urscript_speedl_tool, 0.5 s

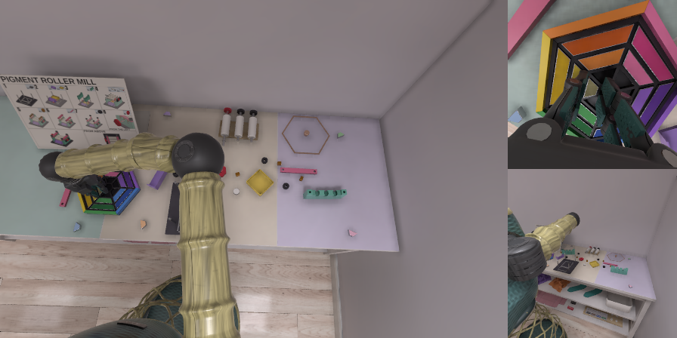R -536 964 274, 0 100 0, 89 0 46, 24. Base. Camera 1000, 5 93 35, 100 -5 0

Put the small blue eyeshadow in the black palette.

speedl(in_tool([-0.051, -0.060, -0.056, 0.00, 0.00, 0.28]), a=5)
rq_move(186)
set_base([0.000, 0.000, 0.000])
